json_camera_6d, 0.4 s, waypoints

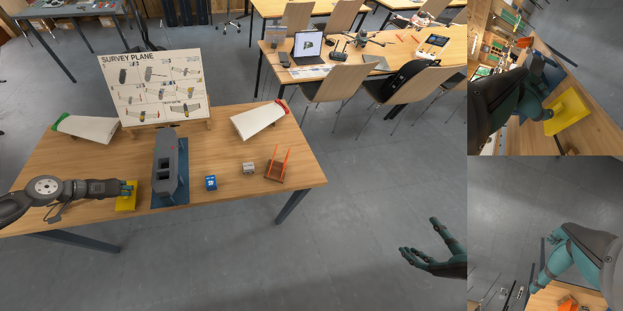R 527 228 488, 11 -41 90, -7 90 42, 96, tips 15 -12 123, 21 106 124, 4 106 125, -13 107 122. L -429 142 677, -6 23 97, -99 13 -9, 30, tips 15 -24 125, 24 -69 125, 6 -68 125, -10 -40 66. Base. Head 8 55. Camera 720, 0 -57 -82
{"right": {"position": [0.527, 0.228, 0.488], "rotation": [0.991, 0.107, -0.076, -0.066, 0.905, 0.421], "gripper": 0.096, "thumb": [0.015, -0.012, 0.123], "index": [0.021, 0.106, 0.124], "middle": [0.004, 0.106, 0.125], "ring": [-0.013, 0.107, 0.122]}, "left": {"position": [-0.429, 0.142, 0.677], "rotation": [0.152, 0.964, -0.218, -0.987, 0.135, -0.091], "gripper": 0.030, "thumb": [0.015, -0.024, 0.125], "index": [0.024, -0.069, 0.125], "middle": [0.006, -0.068, 0.125], "ring": [-0.010, -0.040, 0.066]}, "base": [0.000, 0.000, 0.000], "head": [0.138, 0.959]}

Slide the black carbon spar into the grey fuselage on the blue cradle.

{"right": {"position": [0.527, 0.228, 0.488], "rotation": [0.991, 0.108, -0.077, -0.066, 0.905, 0.421], "gripper": 0.096, "thumb": [0.015, -0.012, 0.123], "index": [0.021, 0.106, 0.124], "middle": [0.004, 0.106, 0.125], "ring": [-0.013, 0.107, 0.122]}, "left": {"position": [-0.428, 0.128, 0.644], "rotation": [0.152, 0.964, -0.219, -0.987, 0.135, -0.091], "gripper": 0.028, "thumb": [0.015, -0.026, 0.124], "index": [0.024, -0.069, 0.125], "middle": [0.006, -0.068, 0.125], "ring": [-0.010, -0.041, 0.065]}, "base": [0.000, 0.000, 0.000], "head": [0.138, 0.959]}
